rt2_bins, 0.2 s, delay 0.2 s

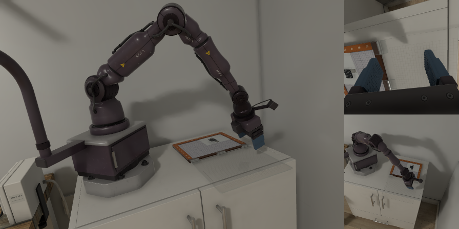R 406 235 67, 10 37 -92, 69 -70 -21, 74. Camera 511 -525 358, -45 86 -22, 89 43 -14

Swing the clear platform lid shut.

0 153 107 122 136 132 127 53
